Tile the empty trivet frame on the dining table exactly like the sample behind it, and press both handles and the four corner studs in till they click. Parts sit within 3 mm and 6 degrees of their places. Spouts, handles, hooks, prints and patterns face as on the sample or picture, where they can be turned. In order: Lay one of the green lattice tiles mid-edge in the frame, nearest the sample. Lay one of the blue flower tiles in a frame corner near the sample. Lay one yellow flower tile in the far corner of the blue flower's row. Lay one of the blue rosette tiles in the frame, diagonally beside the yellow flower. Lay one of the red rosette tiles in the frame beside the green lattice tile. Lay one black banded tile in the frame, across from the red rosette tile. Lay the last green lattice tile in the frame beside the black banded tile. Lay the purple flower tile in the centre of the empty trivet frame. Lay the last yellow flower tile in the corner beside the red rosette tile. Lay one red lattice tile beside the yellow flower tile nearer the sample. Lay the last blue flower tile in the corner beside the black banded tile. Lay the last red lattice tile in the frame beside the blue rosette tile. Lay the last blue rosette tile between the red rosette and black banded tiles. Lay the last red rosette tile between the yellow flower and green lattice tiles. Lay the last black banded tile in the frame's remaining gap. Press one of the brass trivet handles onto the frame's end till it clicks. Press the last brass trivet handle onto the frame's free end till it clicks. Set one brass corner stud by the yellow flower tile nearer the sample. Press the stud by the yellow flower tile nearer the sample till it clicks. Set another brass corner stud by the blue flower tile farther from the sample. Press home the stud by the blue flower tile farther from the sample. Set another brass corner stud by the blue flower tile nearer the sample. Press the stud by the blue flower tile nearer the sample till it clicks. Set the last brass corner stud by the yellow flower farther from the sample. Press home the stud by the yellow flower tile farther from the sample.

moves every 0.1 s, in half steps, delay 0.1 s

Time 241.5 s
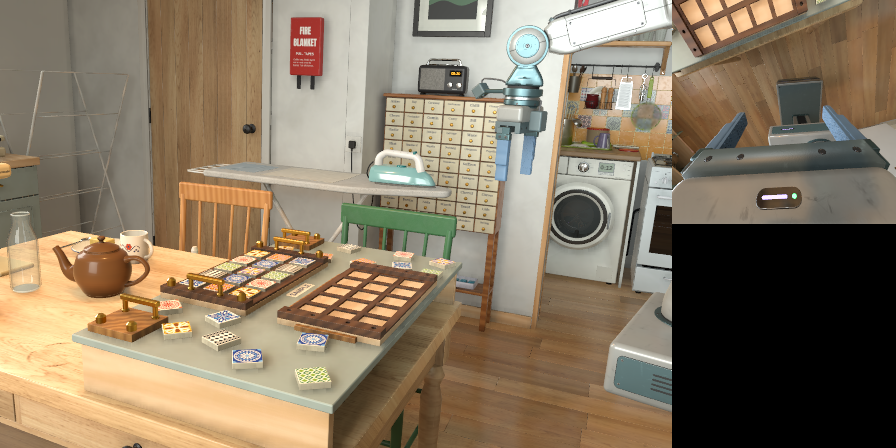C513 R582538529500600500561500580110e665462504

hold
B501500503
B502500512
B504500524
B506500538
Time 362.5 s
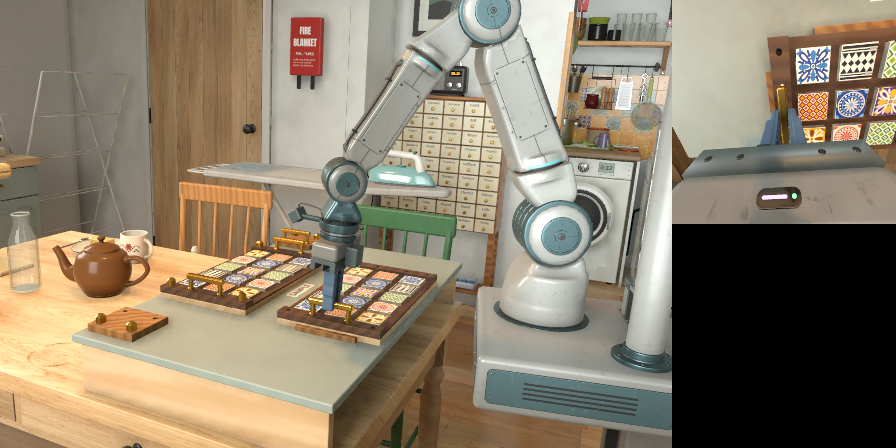C513 R499597502493600503540500592012e556469506

hold
R500518500
R500506500
R500500500
R500496500
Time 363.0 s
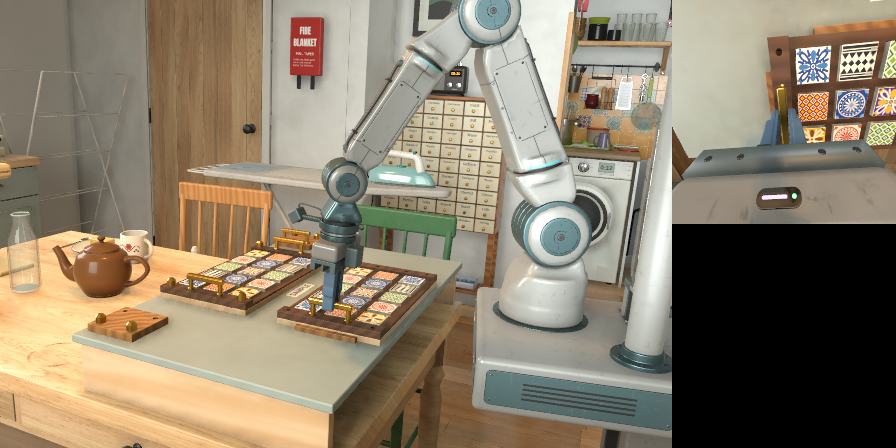C513 R499597502493600503540500592011e557469506

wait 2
R500498500
R500500500499500498510
R500500500499500498509
hold
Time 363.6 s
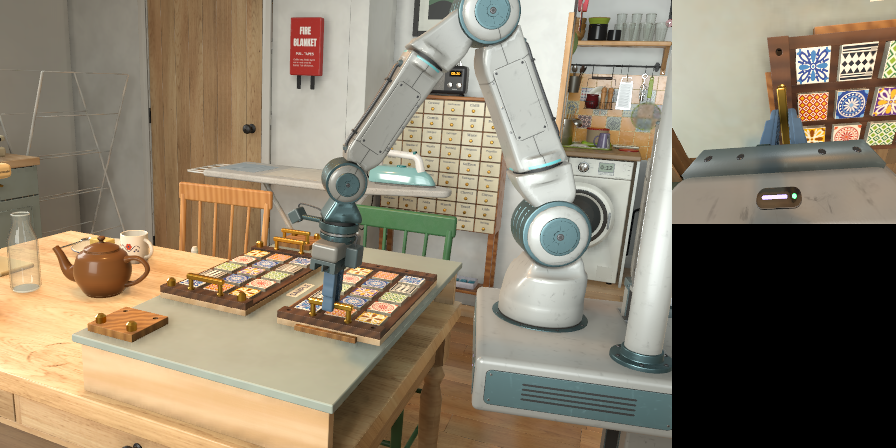C513 R499597502493600503540500592020e557469506

hold
hold
hold
R500482500
R501464504
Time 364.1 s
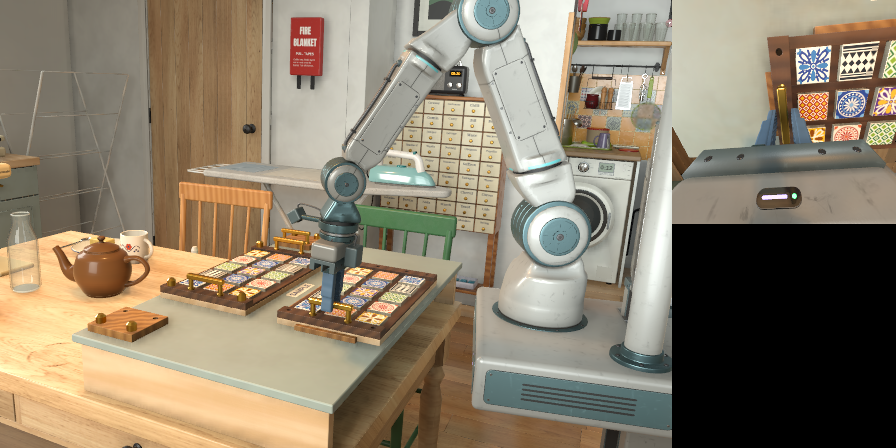C513 R499597502494600502540500592020e558469507

R496464528
R489480556
R485490584
R481492599500500500512
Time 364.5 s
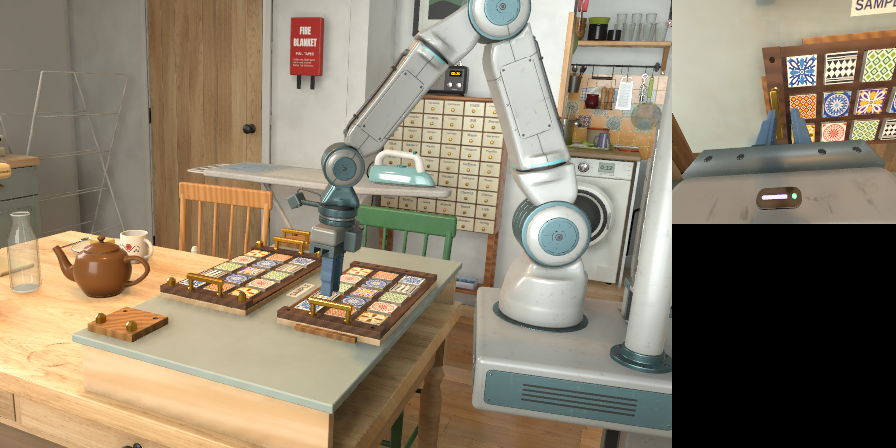C513 R497591510494600502540500592020e561468510

R482492606
R481494609
R481494609e486510545
R480496607501500502500e483514548
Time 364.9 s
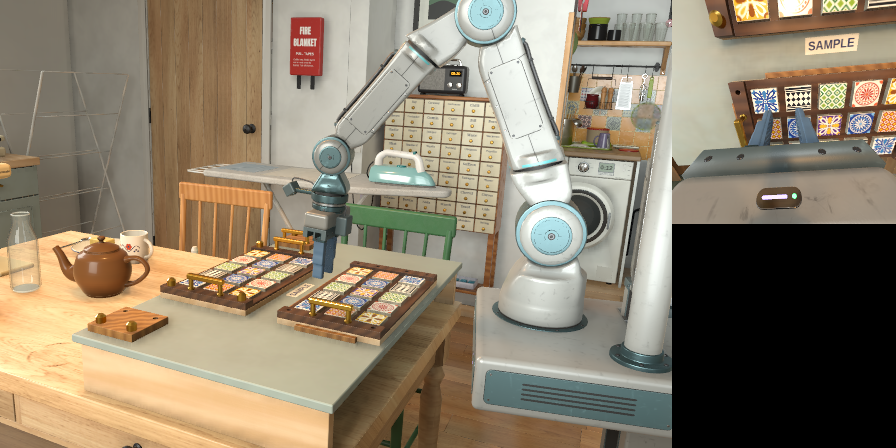C513 R493589533494600502540500592032e558470518

R480498607e482516546
R480498607e479518546
R480498607e479522548
R480500607
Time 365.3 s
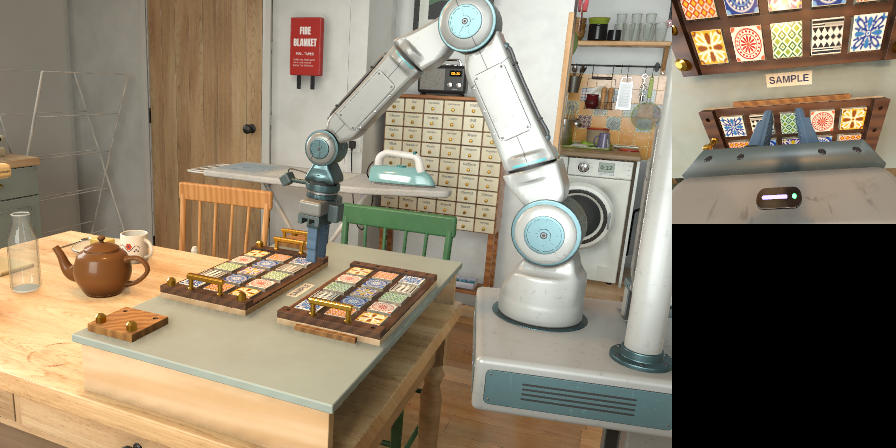C513 R489588556493600503540500592032e554474529

R480502607
R480500607
R482502606
R483502608
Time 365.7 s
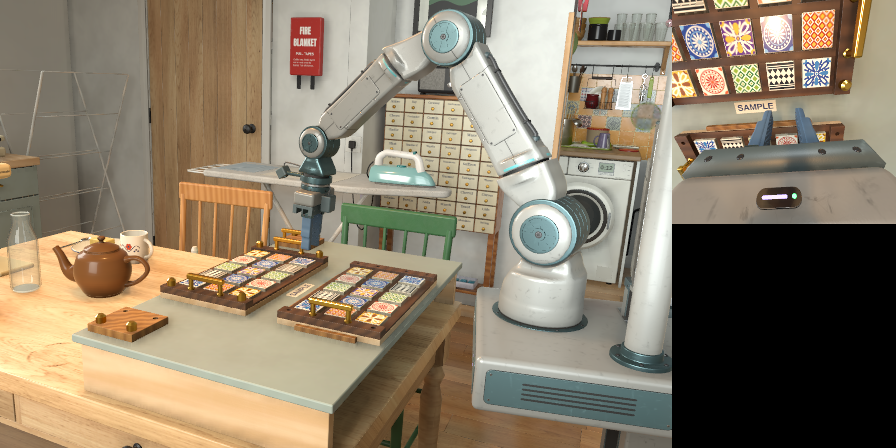C513 R485588578493600503540500592032e549480540

R481504609
R480504607501502502500
R480506607
R480506607
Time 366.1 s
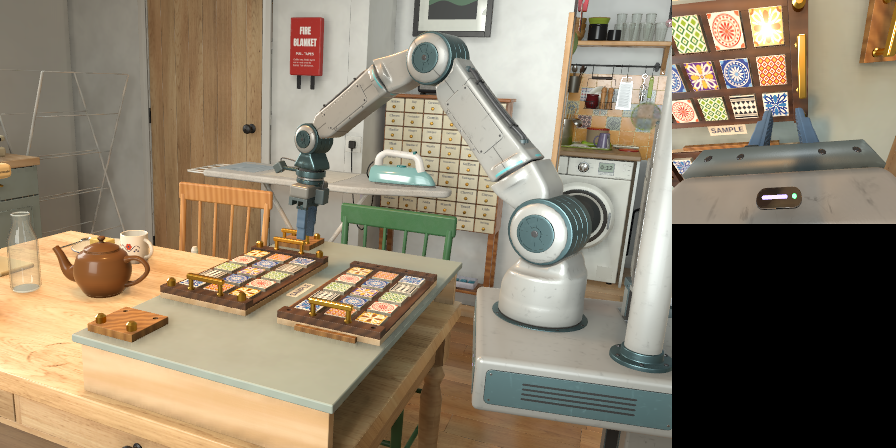C513 R481589601493600503540500592032e545490552

R480508607
R480508607
R480510607
R480512604
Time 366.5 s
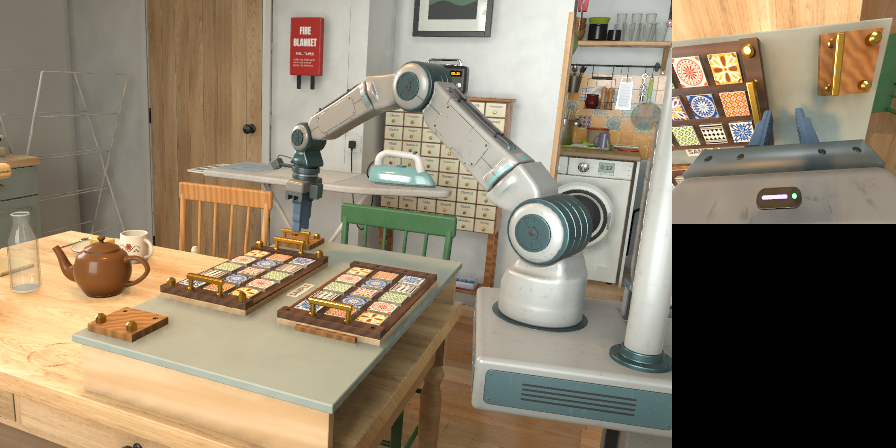C513 R477591624493600503540500591032e540507566

R483512588
R486510568
R491506544504500502500
R495504526
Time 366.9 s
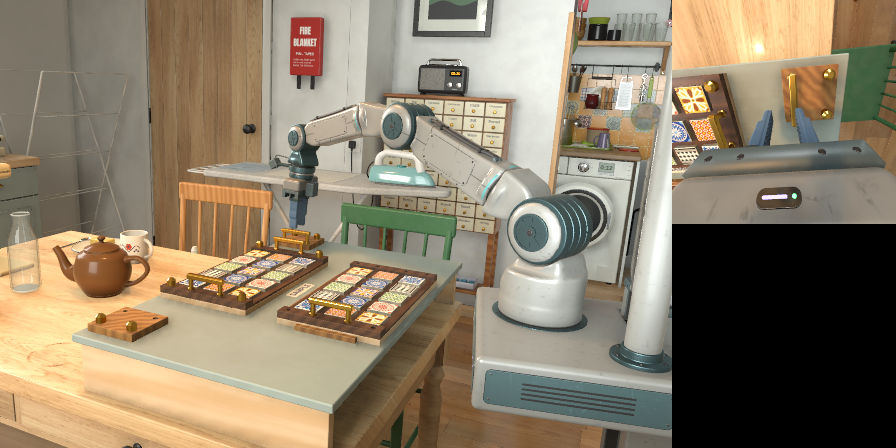C513 R474593641493600503541500591032e536525574

R498500511
R498500504
hold
hold
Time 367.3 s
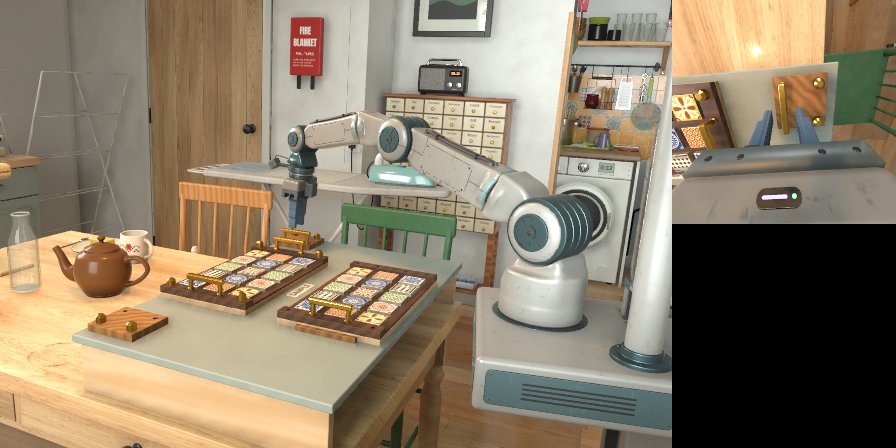C513 R473594643493600504541499591032e536527575

hold
R500516500
R500530500
R500532500
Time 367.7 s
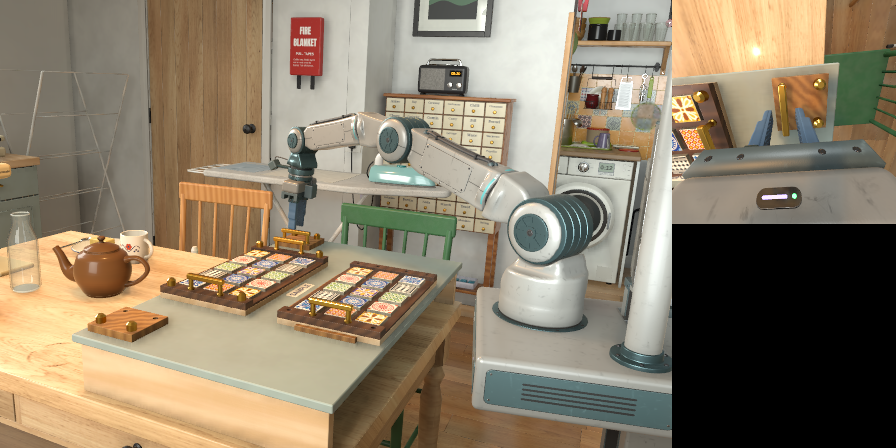C513 R473597643493600504540499591032e536528575

R500520500
hold
hold
R500500500
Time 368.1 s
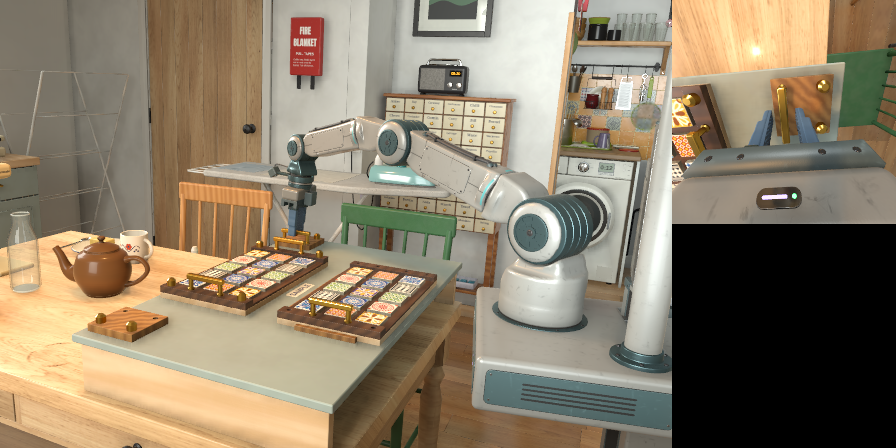C513 R473599643493600504540499591032e536529576

R500500500500500500468
hold
hold
hold
hold
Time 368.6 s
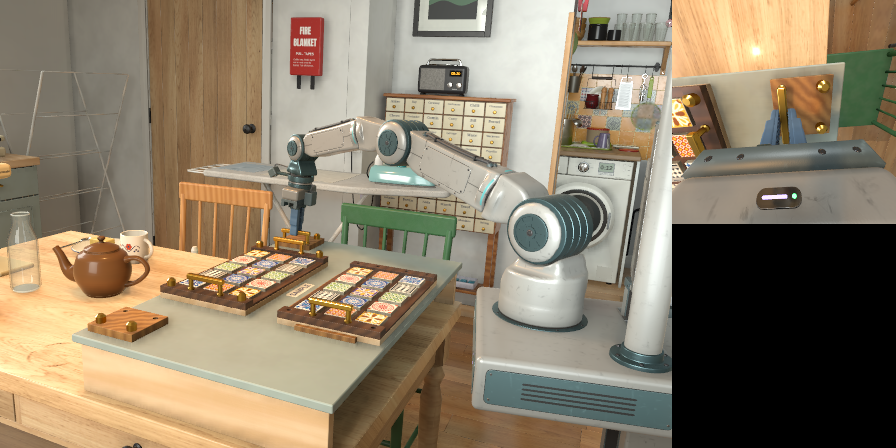C513 R473600643493600504540499591011e536529576

hold
R502494499
R500486500
R500476500
R503472498
R520472480
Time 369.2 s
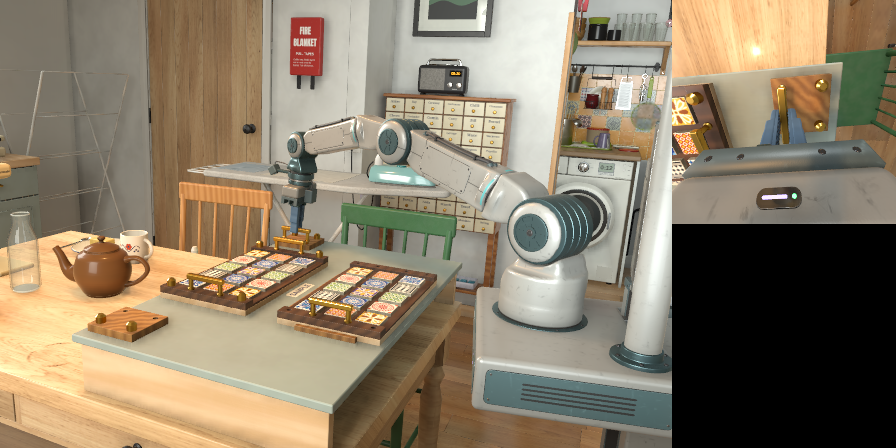C513 R473596643493600504541499591011e536527575

R540474460
R561476437
R571480425
R576484418
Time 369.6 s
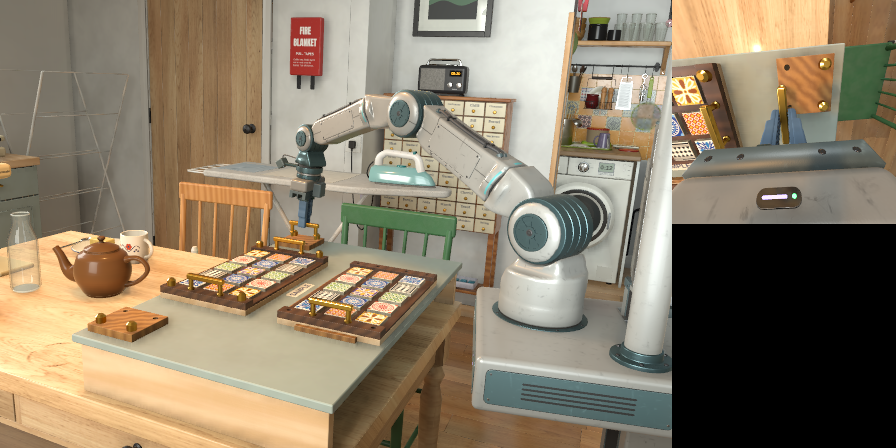C513 R482592634492600505540499591011e544503567

R578488417
R581490417
R581492417
R579496419
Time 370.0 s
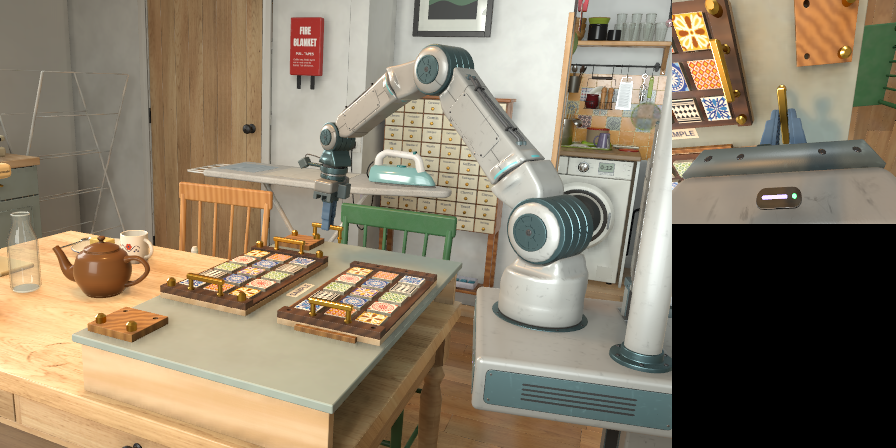C513 R499589617492600505540499591011e556485555

R579498419
R577500420
R577502420
R577506420
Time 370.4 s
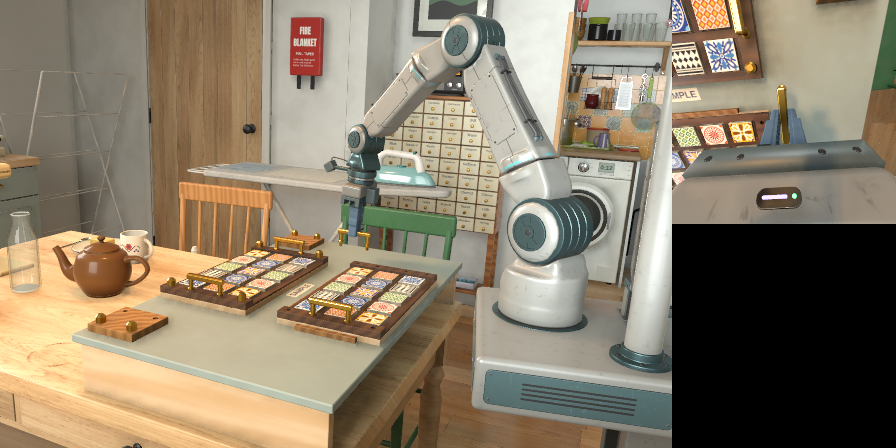C513 R515589600492600505540499592011e566474543

R576506421
R565508434
R549510449
R531510467
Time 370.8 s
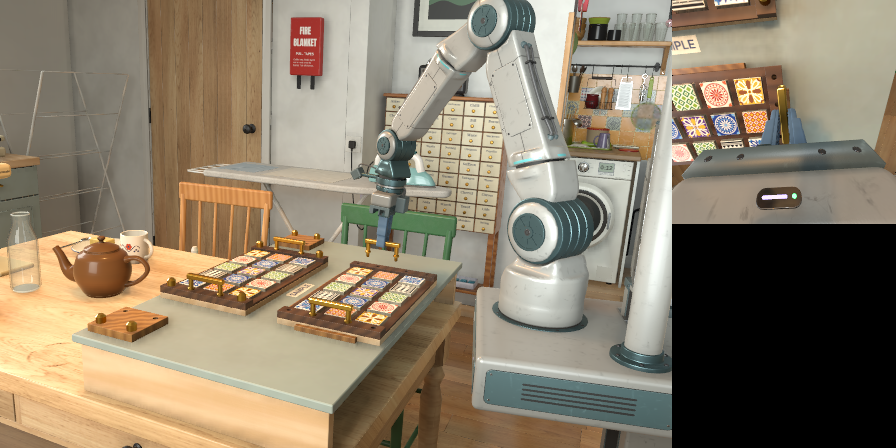C513 R530591585492600505540499592011e574468534

R517506482
R508502494
R502500499
R500500500
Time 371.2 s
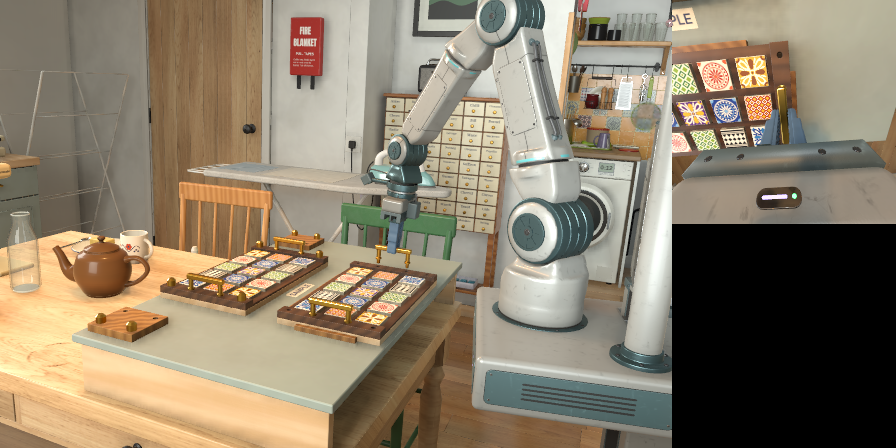C513 R533592581493600504540499592011e575468533

hold
hold
R500506500
R502510499
R502512499
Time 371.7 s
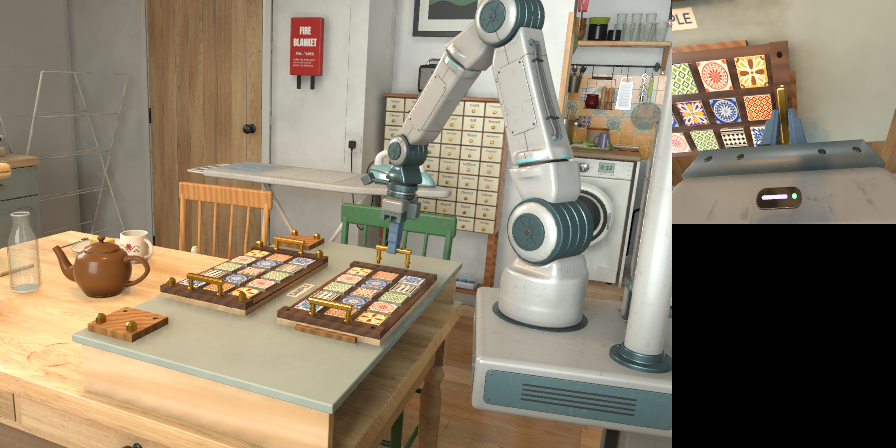C513 R533593581493600504540499592011e574468534

R500510500
R500510500
R500508500
R500506500
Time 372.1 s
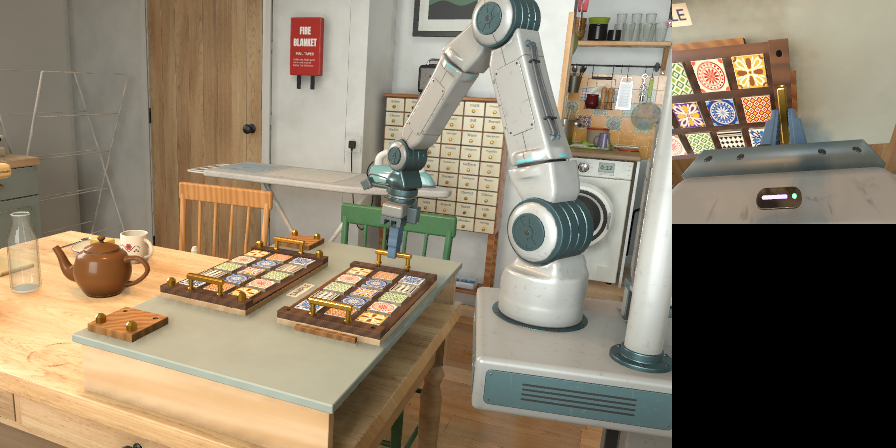C513 R533595581493600504540499592011e573469535

hold
hold
hold
R500504500
R500510500
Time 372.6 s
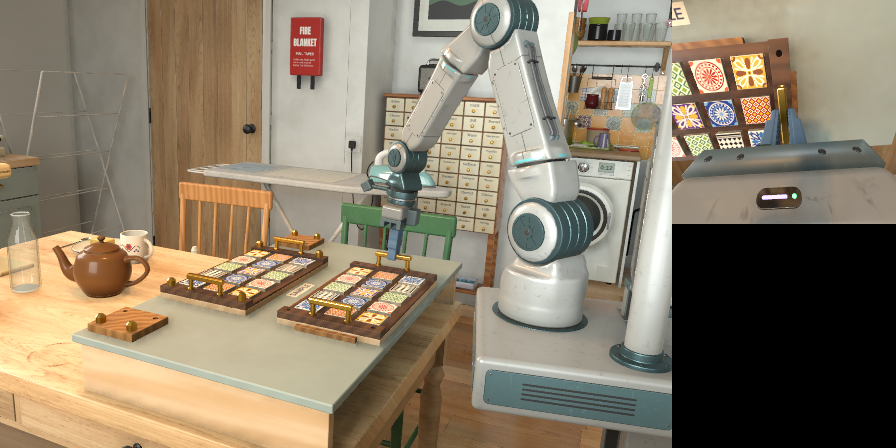C513 R533596581493600504540499592011e573469536

R500514500
R500520500
R500526500
R500532500
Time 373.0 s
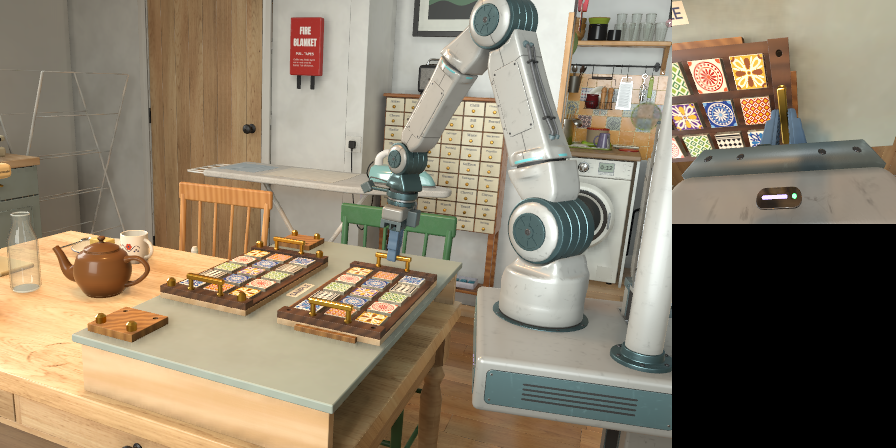C513 R533596581492600505540499592011e572469536

R500532500
R500534500
hold
hold
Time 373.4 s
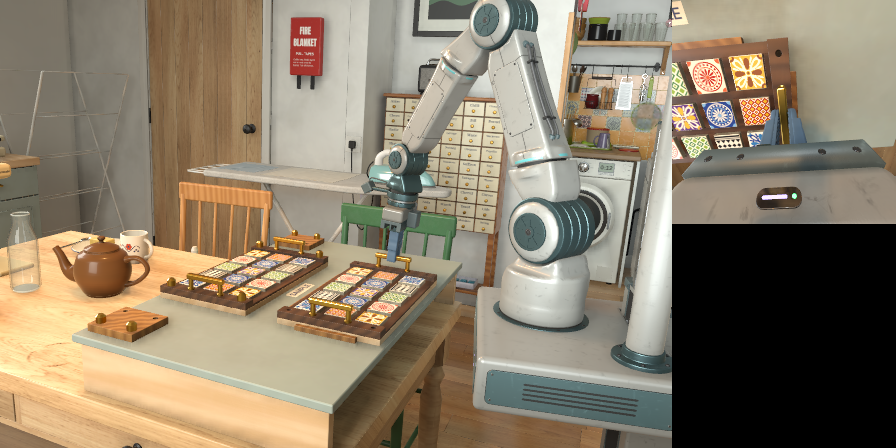C513 R533597581492600505540499591012e572470537

hold
hold
R502514499
R502504499
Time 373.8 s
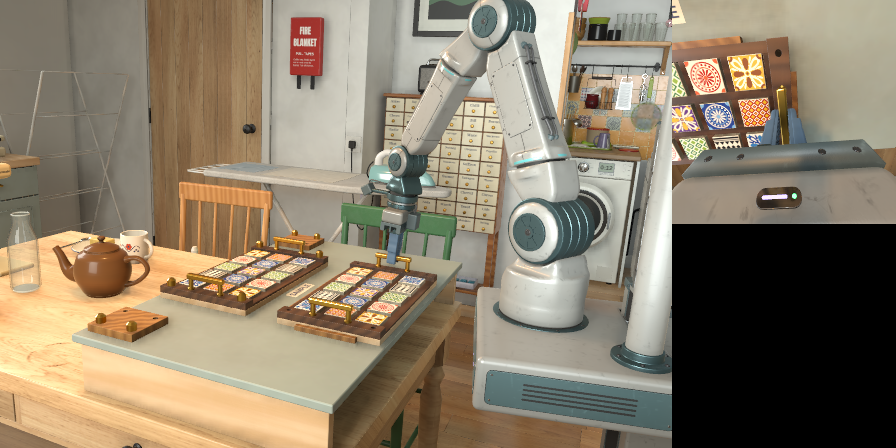C513 R533598581492600505540499591011e572470537

R502500499
R502496499
hold
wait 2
R502498499499500498510
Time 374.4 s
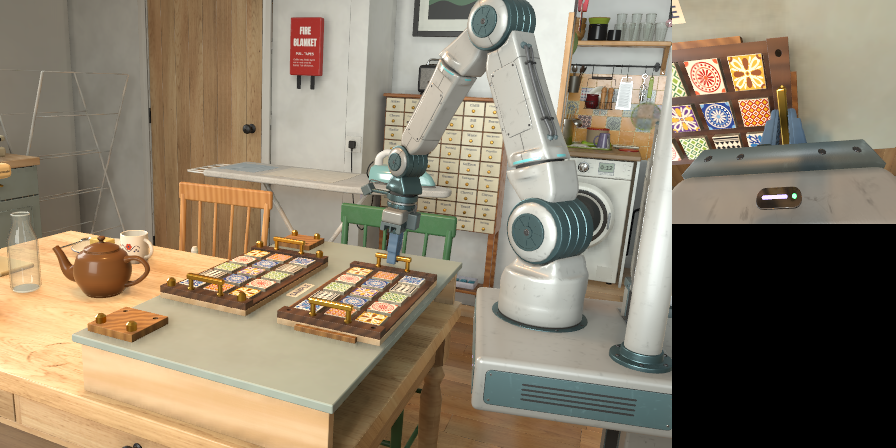C513 R533598581492600505540499591011e572470537

R502500499499500498509
R500500500
hold
hold
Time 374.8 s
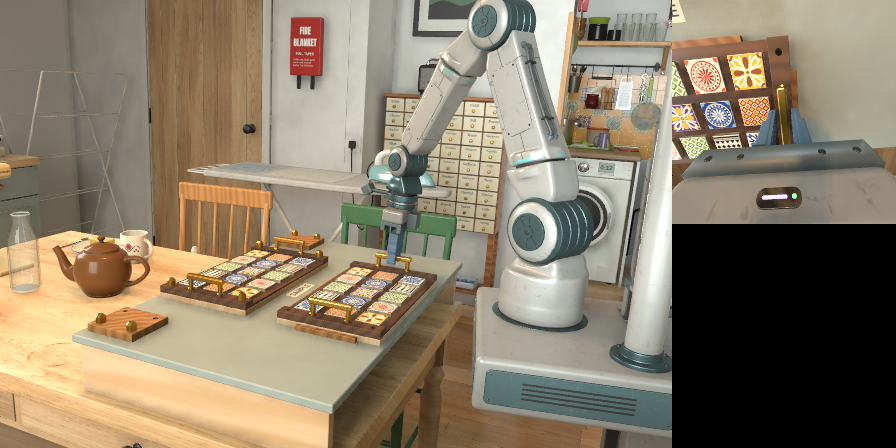C513 R533598581492600504540499591020e572470537

hold
R500480500
R498462504
R484462522501504502500
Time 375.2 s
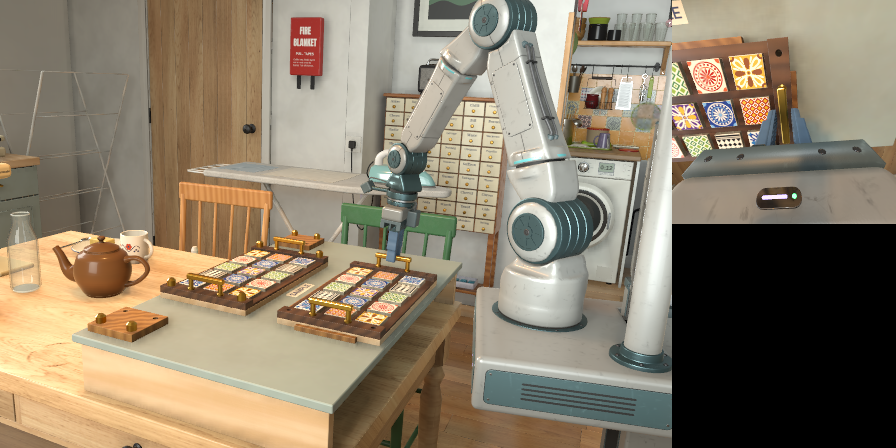C513 R533594581492600504540499592020e574468534

R465474543502510503500
R444488569504514505500
R434498582505514506512
R430502590505514506500
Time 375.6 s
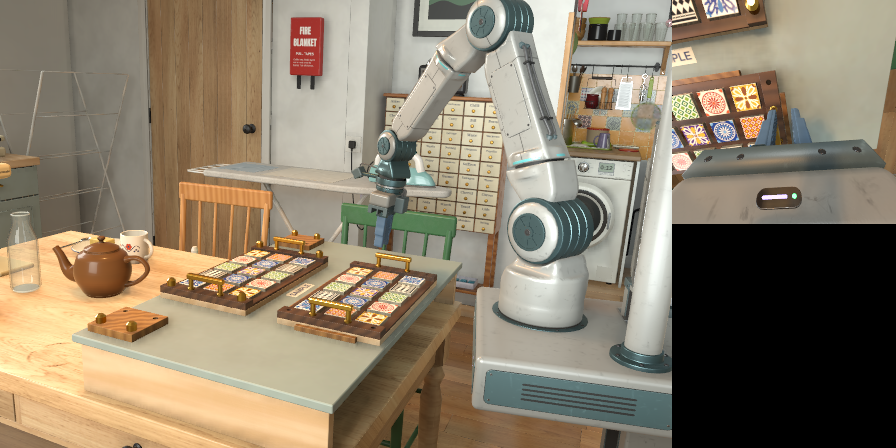C513 R523590594490599507548499588028e569472540

R429502593505514506500e462538556
R428500591505514506500e462542556
R430502590505514506500
R430504590505514506500
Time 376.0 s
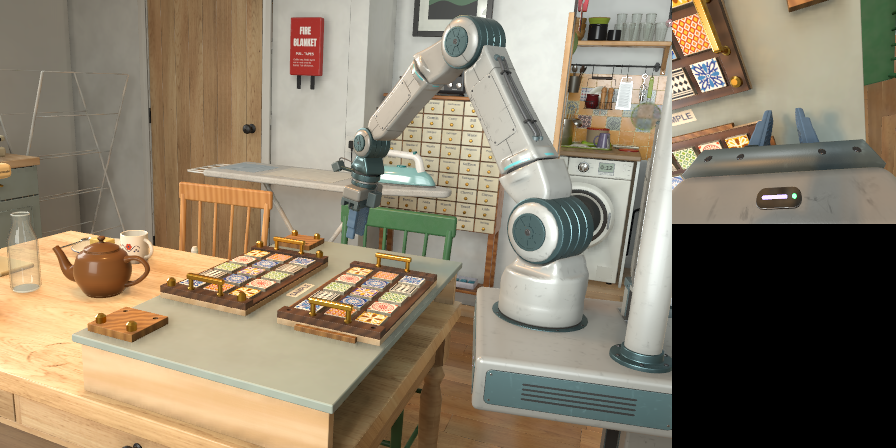C513 R508591613487598511557499582032e560481552

R430506590505514506500
R430508590506514505500
R428510591506514505500
R428510591506514508500
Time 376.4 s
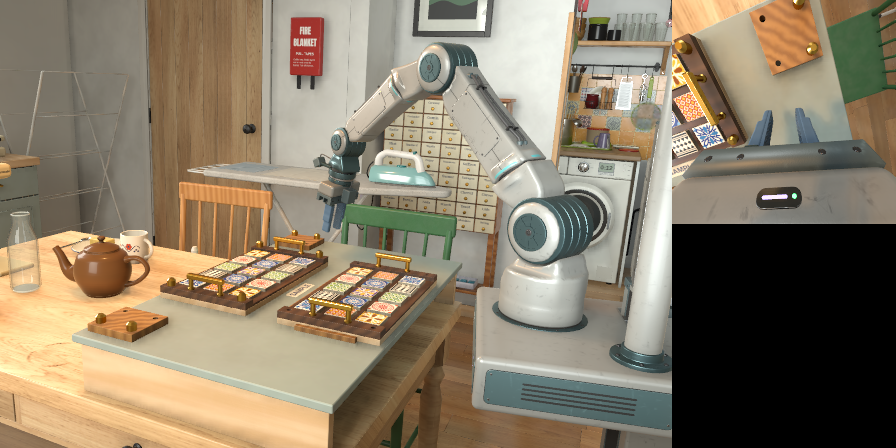C513 R493592632484598516565498576032e550494562

R431512591506514508500
R430516590505514506500
R429518585505514506500
R442518573505514506500
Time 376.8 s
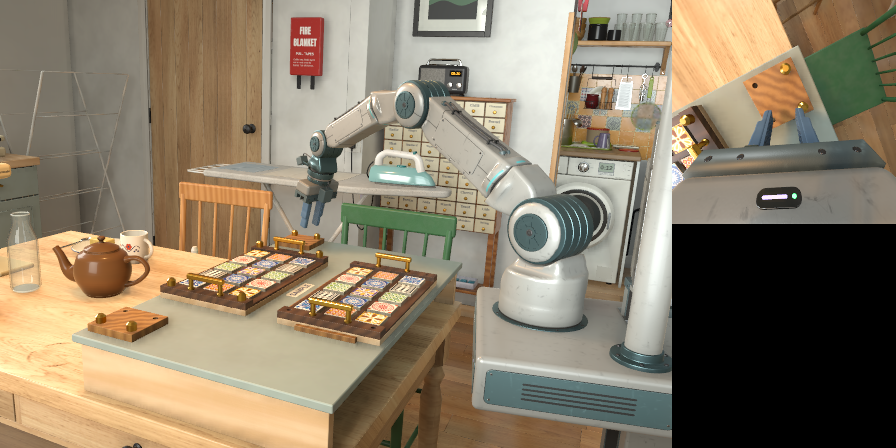C513 R478595651482596520573499569032e541514572

R456516558505512506500
R470512537505508504500
R483508520504506502500
R493502508
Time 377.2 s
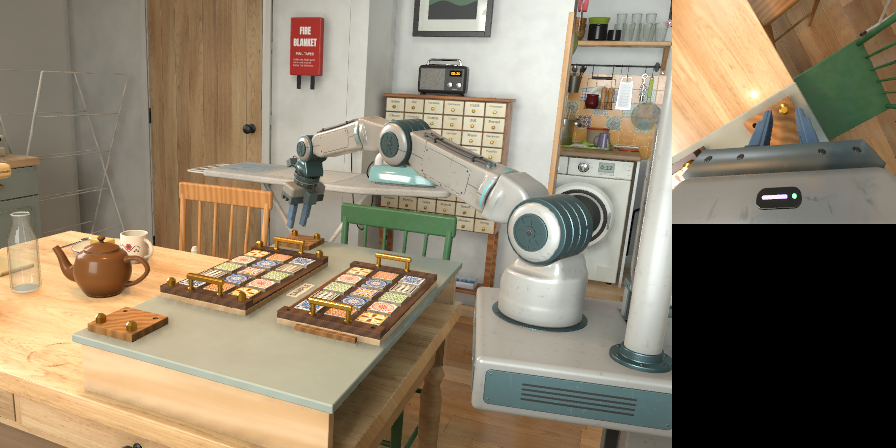C513 R471598660481595524577499563032e536530577

hold
hold
hold
hold
R496514505
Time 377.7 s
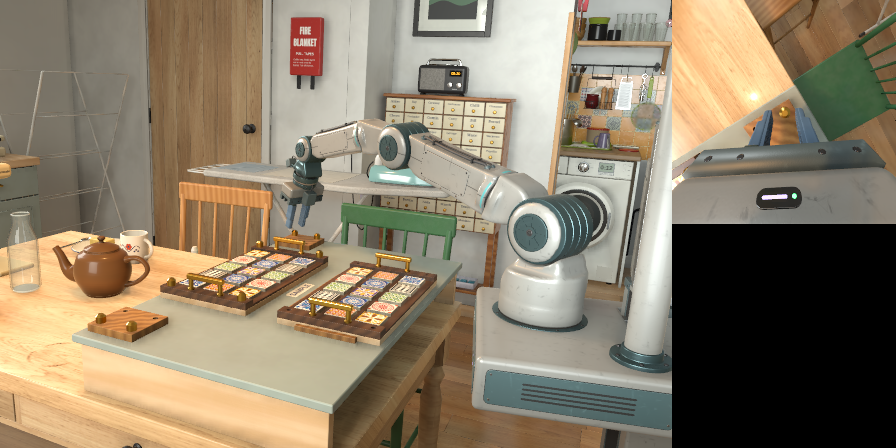C513 R471598660481595524578500563032e536531577

R494528509
R496532508
R500520503
R500508500
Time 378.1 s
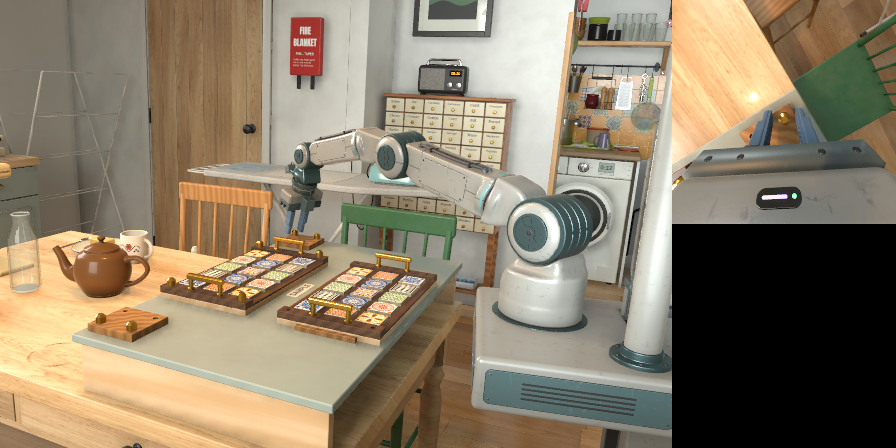C513 R471603661481595524578500563032e536536578

hold
hold
R502500499501500502475
hold
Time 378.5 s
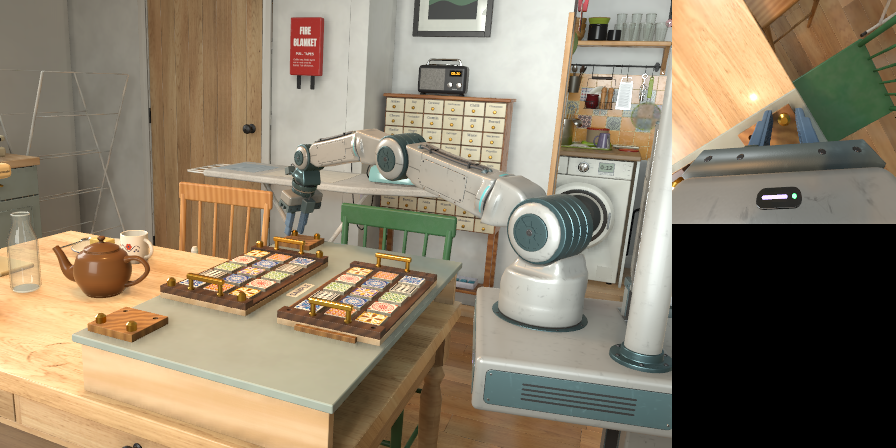C513 R471604661480595525578500563027e536536578

hold
hold
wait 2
R500492500
R500486500
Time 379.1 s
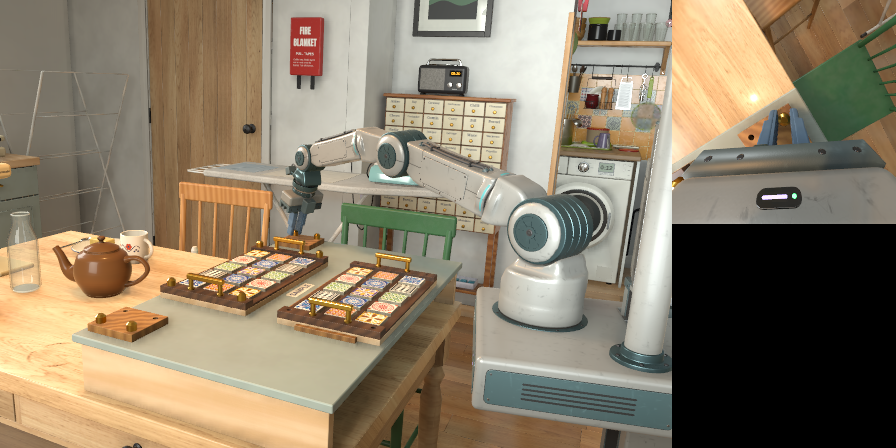C513 R471603661480595525578500563016e536535578

R500476500
R502474496
R512474479
R525476456
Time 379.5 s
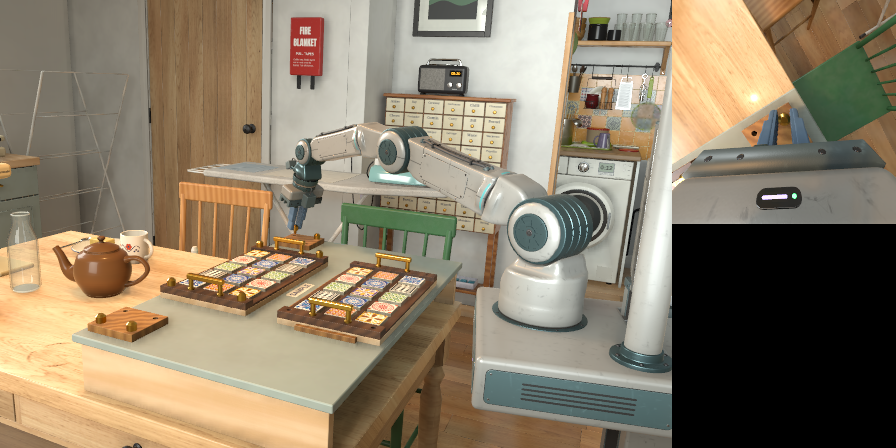C513 R471599660480595525578500563016e537529577

R540476433
R552480416
R558486407
R557490405
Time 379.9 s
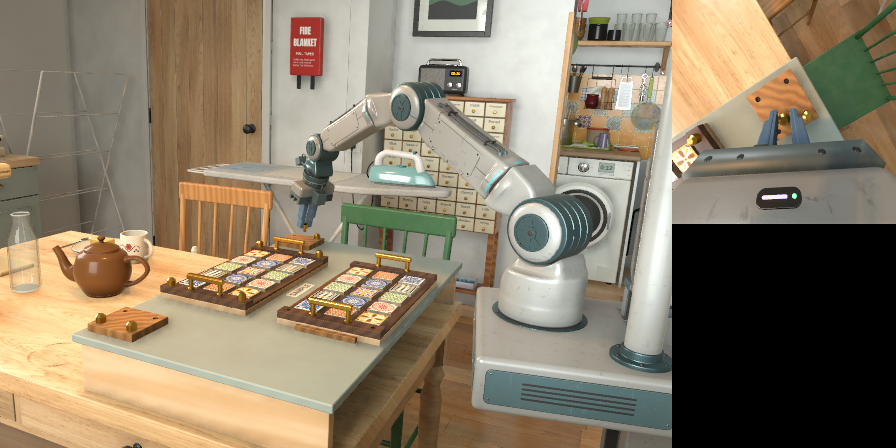C513 R481594644479594526577500563016e543503565

R555492407
R558494407
R558496407
R556498408
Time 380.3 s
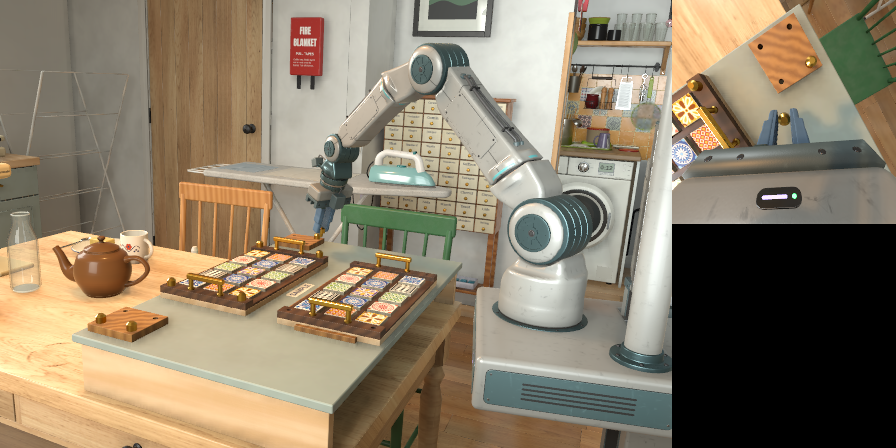C513 R493593624480595525577500563016e550487553

R556502408
R555504407
R555506407
R556508411
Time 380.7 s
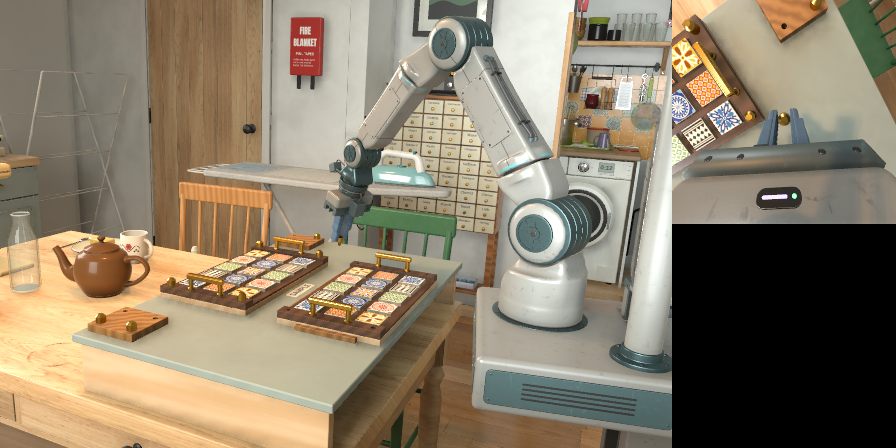C513 R505593605480595525577500563016e557477541

R548510424
R536510441
R523510460
R513508478
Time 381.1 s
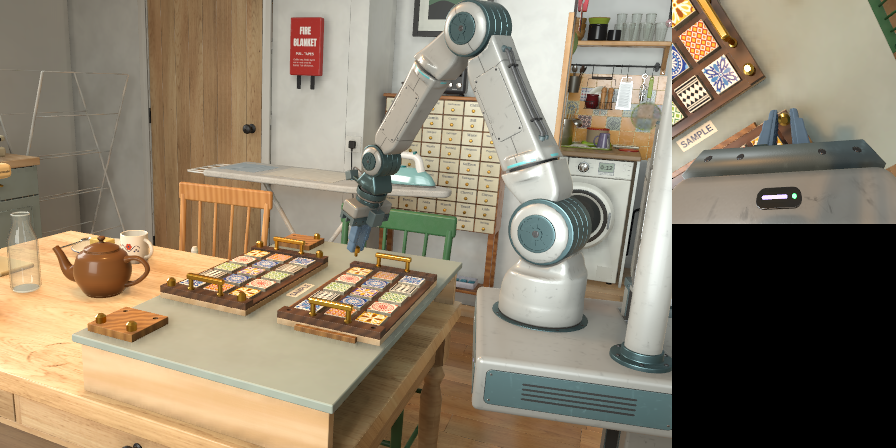C513 R513595592480595525577500563016e562472535

R506504491
hold
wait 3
R500506500
R500510500
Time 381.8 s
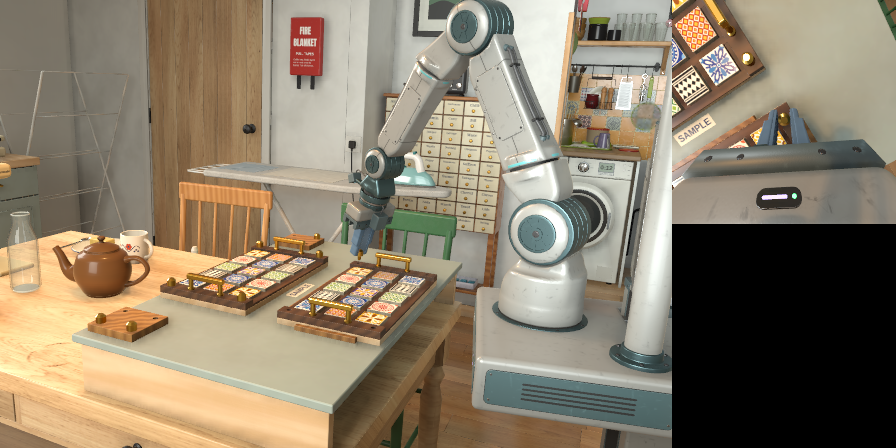C513 R513596591480595525577500563016e562472534

R500512500
R500510500
R500510500
R500510500
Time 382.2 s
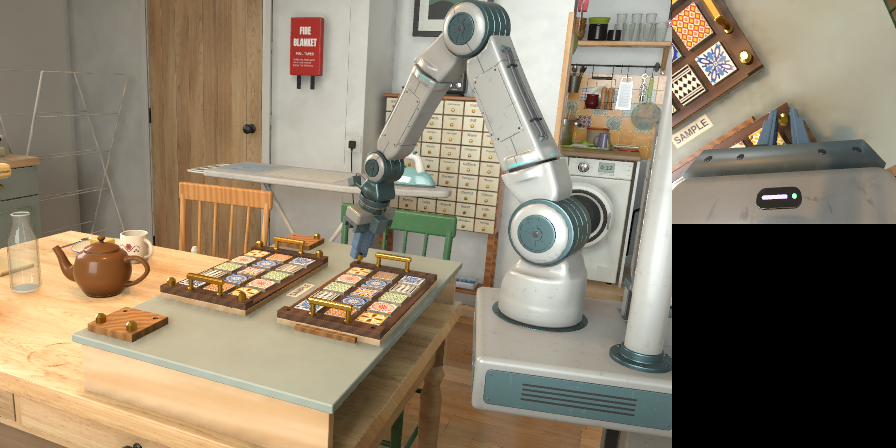C513 R513598591480595525577500563016e560473536

hold
R499502498
hold
R500500500
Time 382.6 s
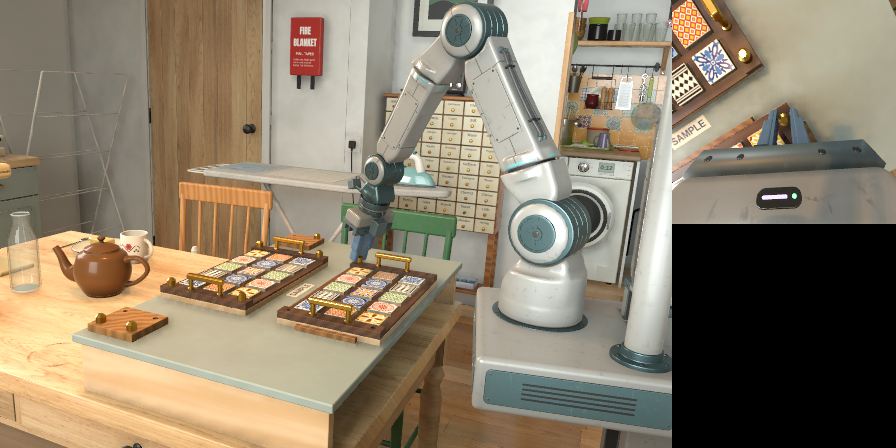C513 R513600590480595525577500563016e560473536

R500500500497500500500
R500502500
R500506500500500500510
R500504500502500499508
